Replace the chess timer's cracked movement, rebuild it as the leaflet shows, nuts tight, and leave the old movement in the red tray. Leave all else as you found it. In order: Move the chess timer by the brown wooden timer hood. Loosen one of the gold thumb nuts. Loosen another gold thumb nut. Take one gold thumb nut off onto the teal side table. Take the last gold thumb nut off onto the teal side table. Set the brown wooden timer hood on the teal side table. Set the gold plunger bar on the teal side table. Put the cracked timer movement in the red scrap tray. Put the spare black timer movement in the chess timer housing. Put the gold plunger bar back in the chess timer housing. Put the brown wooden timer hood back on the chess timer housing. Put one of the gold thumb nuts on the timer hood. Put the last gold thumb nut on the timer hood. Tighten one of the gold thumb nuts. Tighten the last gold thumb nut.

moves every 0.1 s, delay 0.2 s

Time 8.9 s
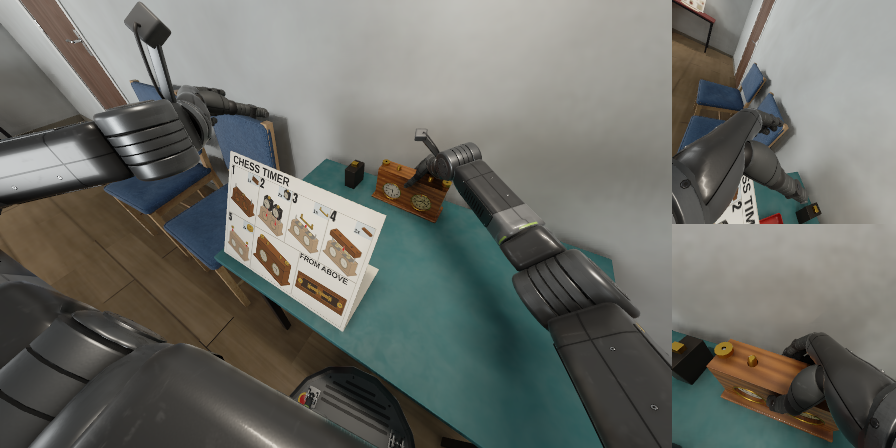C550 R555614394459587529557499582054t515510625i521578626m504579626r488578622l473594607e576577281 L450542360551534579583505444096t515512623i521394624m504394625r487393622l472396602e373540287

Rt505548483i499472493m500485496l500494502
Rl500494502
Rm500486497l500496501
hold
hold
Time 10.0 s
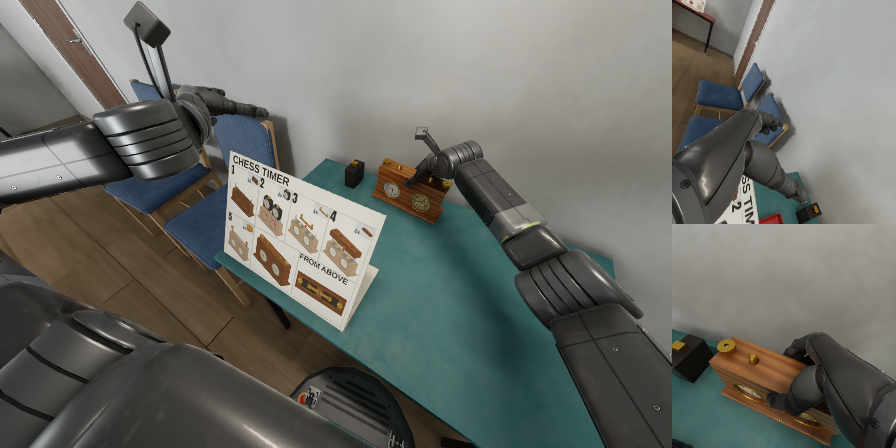C550 R554612393459587528557501582051t517512625i520578625m503578625r487577622l473588610e577576281 L450542360551535579583504444096t515512623i521394624m504394625r487393622l472396602e373539286

R505492447500495500500
R504493446500494501500e539516467
R502497446500494501500e535513466
R502497446500494500500e532510465
R502497445499494500500e529509464
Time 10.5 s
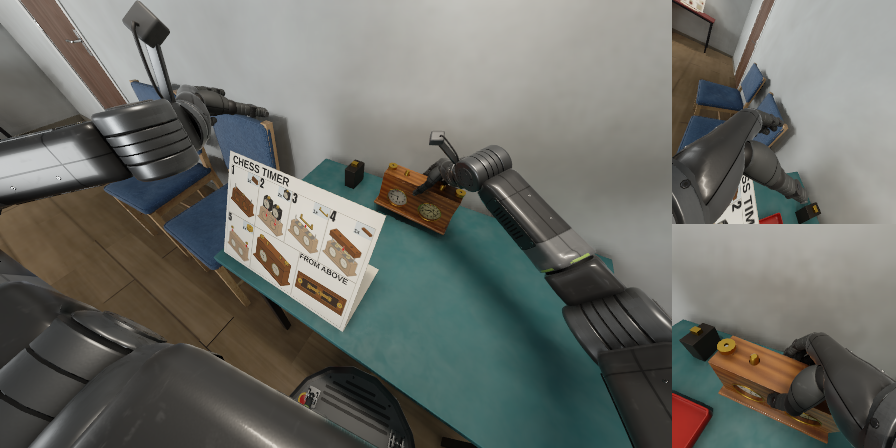C550 R555606373457587526552500586051t515513625i520578625m503578625r487578622l473589609e594584268 L450542360551534579583505444096t515512623i521394624m504394625r487393622l472396602e373540287

R503496446499494501500e527506464
R503497449500494501500t502548483e524504465
R503496453500494501500e522501466
R502496464e516499475
R501495476500497500500e510498484
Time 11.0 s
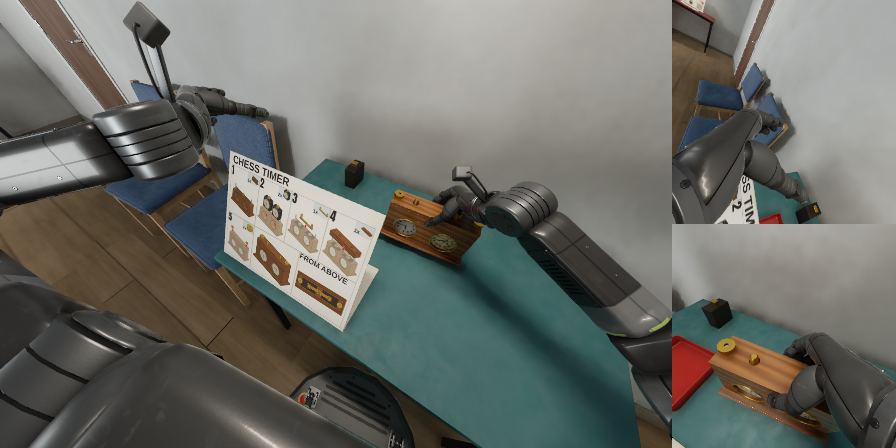C550 R556607346455586522543500590051t515513625i520578625m503578625r487578622l473589609e609589249 L450542360551534579583504444096t515512623i521394624m504394625r487393622l472396602e373540287

R501496488e505498492
Rr500493498l499502499e502498498
hold
hold
hold
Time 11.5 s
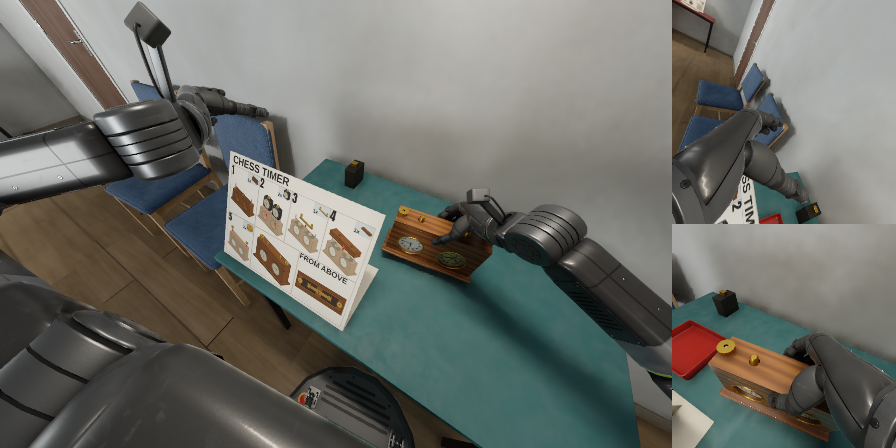C550 R556608335454586520539500592051t514513625i520578625m503578625r487578622l473590609e614589241 L450542361551534579583505444096t515512623i521394624m504394625r487393622l472396602e373540287

hold
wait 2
B499499500
B498498500
Rt504548483m502487497l499504499 B498496500
B498495500
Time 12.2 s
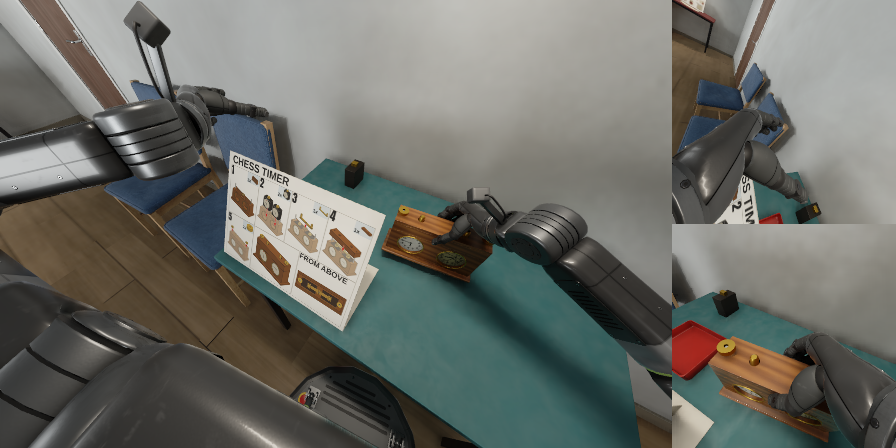C550 R556608335454586519539500592051t514513625i520578625m503578625r487578622l473590609e614589241 L450542361551534579583504444096t515512623i521394624m504394625r487393622l472396602e373540287

B497495500
B496494500
B496493500
B495493500
B495492500
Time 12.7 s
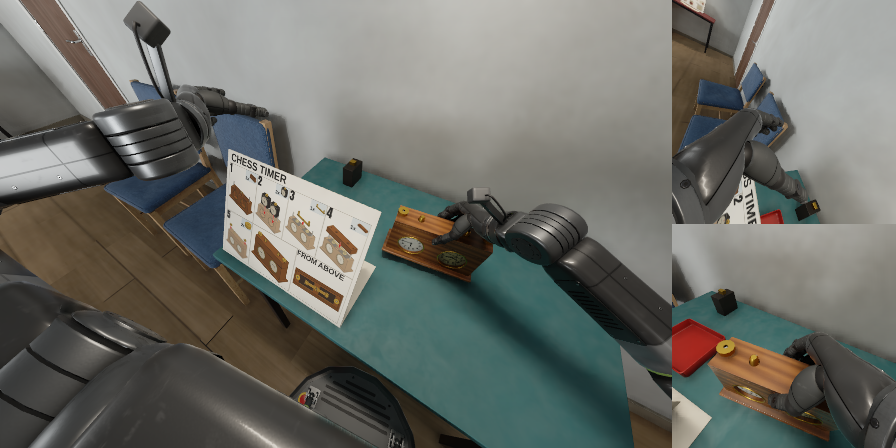C550 R556608335454586519539500592051t514513625i520578625m504579626r487579622l472593608e614589241 L450542361551534579583505444096t515512623i521394624m504394625r487393622l472396602e373540287

B495491500
Ri501473494m500487497r501494499l500502499 B495491500
B494491500
B494491500
B494491500
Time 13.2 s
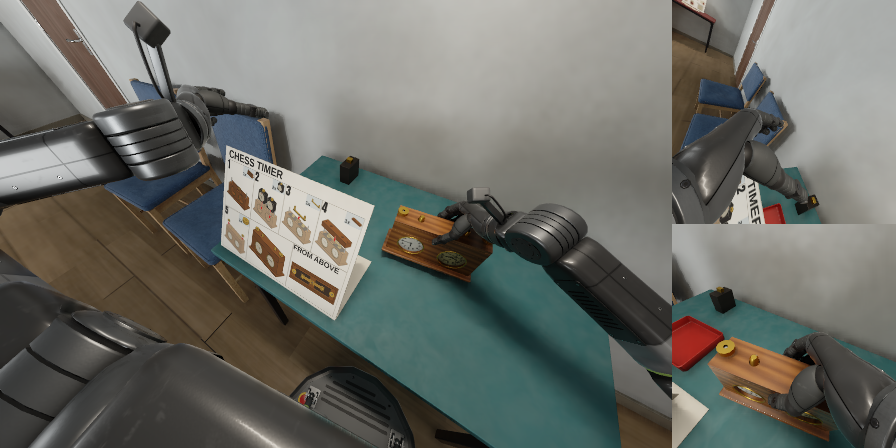C550 R556608335454586519539500592051t514513625i520578625m504579626r487579622l472593608e614589241 L450542361551534579583505444096t515512623i521394624m504394625r487393622l472396602e373540287

B495491500
B495491500
B495492500
B495492500
B495492500
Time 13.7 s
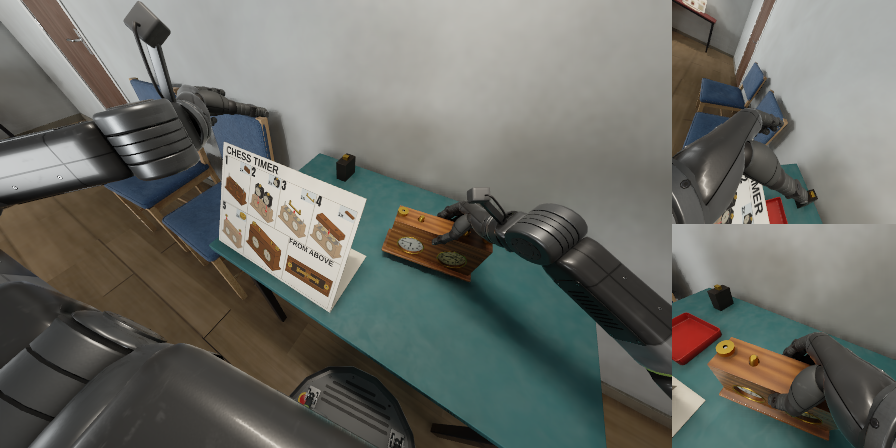C550 R556608335454586519539500592051t514513625i521578626m504579626r488579622l473593608e614589241 L450542361551534579583505444096t515512623i521394624m504394625r487393622l472396602e373540287

B496493500
B496495500
B497495500
B498496500
B498497500
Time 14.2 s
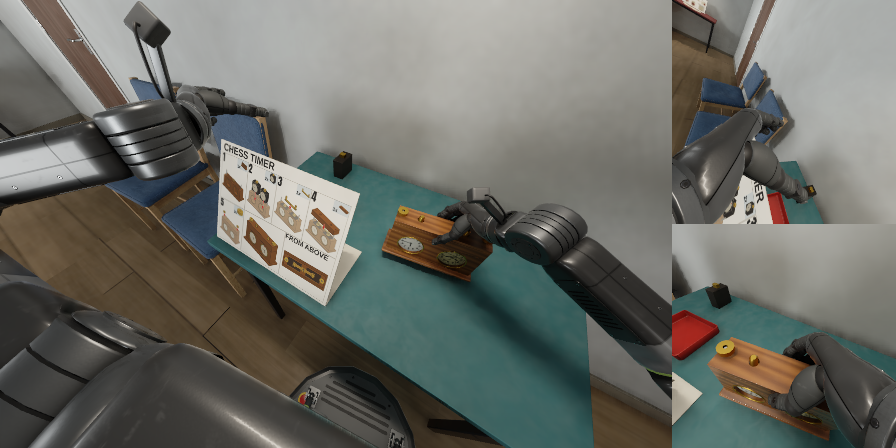C550 R556608335454586519539500592051t514513625i521578626m504579626r488579622l473593608e614589241 L450542361551534579583505444096t515512623i521394624m504394625r487393622l472396602e373540287

B498498500
hold
hold
Rt505548483r500494499 B500499500
B499498500
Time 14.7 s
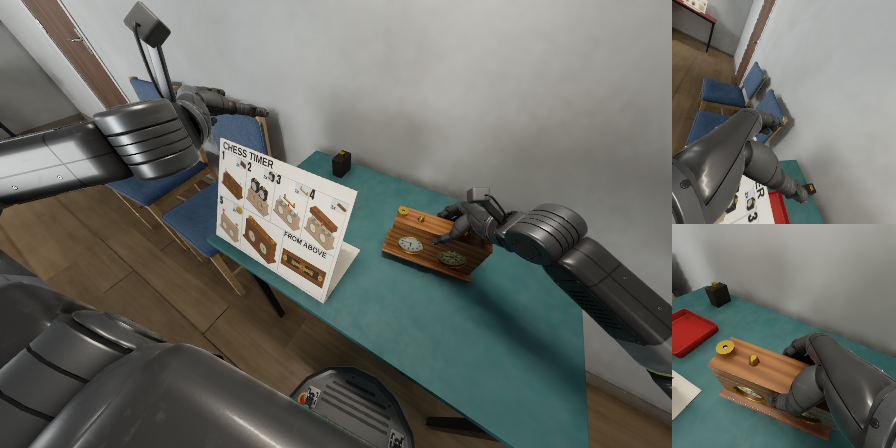C550 R556608335454586519539500592051t514513625i521578626m504579626r488579622l473593608e614589241 L450542361551534579583505444096t515512623i521394624m504394625r487393622l472396602e373540287

B498497500
B497495500
R501495497500500500500 B497494500
B496494500
B496494500
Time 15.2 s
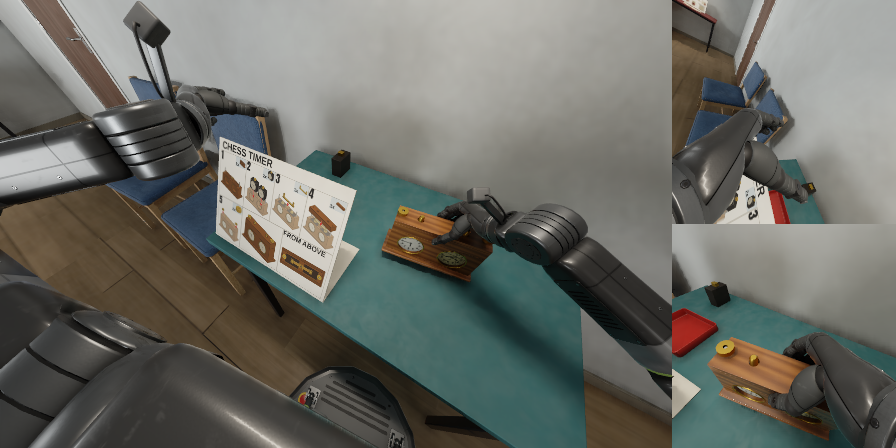C550 R556608335454586519539500592051t514513625i521578626m504579626r488579622l473593608e614589241 L450542360551534579583504444096t515512623i521394624m504394625r487393622l472396602e373540287

B495493500
Rt506548483l500503499 B495492500
B495491500
B495491500
Rm501486496l500497501 B494491500
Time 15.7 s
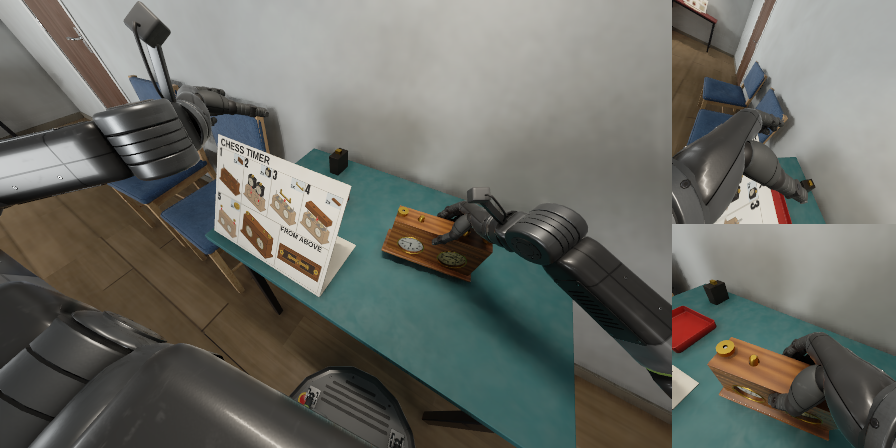C550 R556608335454587519539501592051t514513625i521579626m504579626r488579622l473594607e614589241 L450542361551534579583504444096t515512623i521394624m504394625r487393622l472396602e373540287

R501496499 B494491500
Ri499472493l500499501 B495491500
Rl500493502 B495491500
B495491500
Rl499498501 B495492500
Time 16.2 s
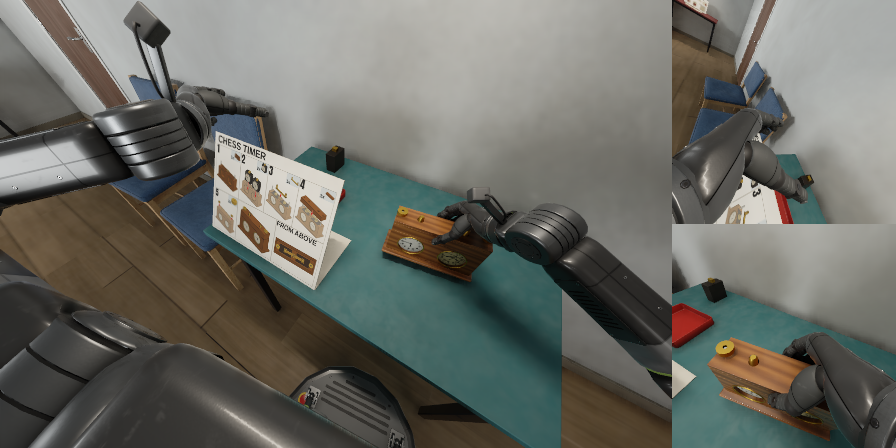C550 R556608335454586519539501592051t515513625i521579626m505579626r488579622l473593608e614589241 L450542361551534579583505444096t515512623i521394624m504394625r487393622l472396602e373540287

Rr500494499l499505499 B495492500
B495493500
B496494500
B497495500
B498496500
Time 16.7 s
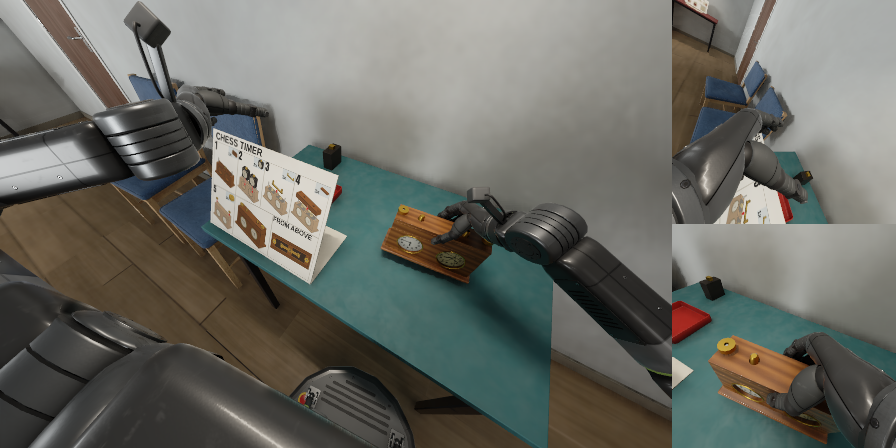C550 R556608335454586519539501592051t516513625i520579626m504578626r487578622l473589609e614589241 L450542361551534579583505444096t515512623i521394624m504394625r487393622l472396602e373540287

B498497500
B498498500
hold
Rt503548483l500501500
B500499500
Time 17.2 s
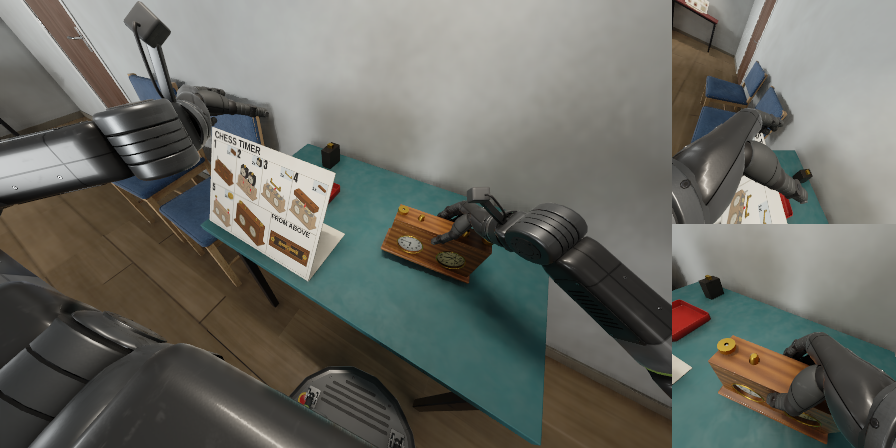C550 R556608335454586519539501592051t516513625i520579626m504578626r487578622l472590609e614589241 L450542361551534579583505444096t515512623i521394624m504394625r487393622l472396602e373540287

Rt502548483l500498501 B499498500
B498496500
B497495500
Rl500501500 B497495500
B496494500
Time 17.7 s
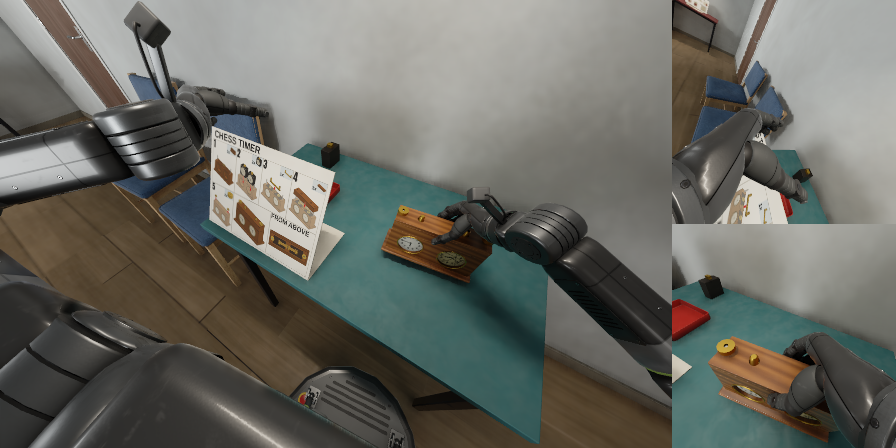C550 R556608335454587519539501592051t515513625i520578626m504579626r487578622l472589609e614589241 L450542361551535579583504444096t515512623i521394624m504394625r487393622l472396602e373540287

B496493500
B496493500
B495492500
Rl500499500 B495491500
B495491500
